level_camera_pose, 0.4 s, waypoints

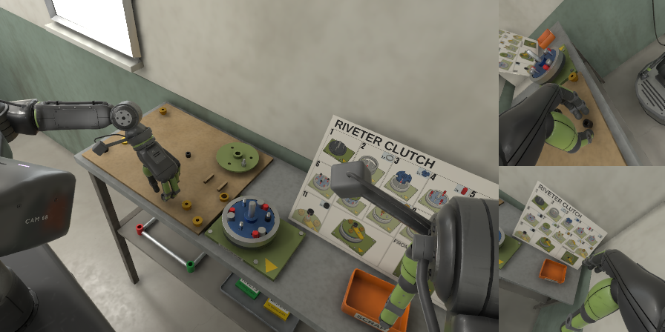R 211 354 183, 0 100 0, 67 0 74, 96, tips 15 -12 123, 21 106 124, 4 106 125, -13 107 122, -28 104 102. L -189 700 593, -1 100 0, -82 -1 57, 24, tips 15 -27 124, 24 -67 125, 6 -67 125, -10 -40 66, -22 -39 59. Base. Camera 736, 5 70 71, 100 -7 0
R553588296500600500567500574096t500500500i500500500m500500500r500500500l500500500 L453675398499600500418499557024t500500500i500500500m500500500r500500500l500500500 B500500500

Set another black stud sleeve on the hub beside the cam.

L453678398499600500418499557024
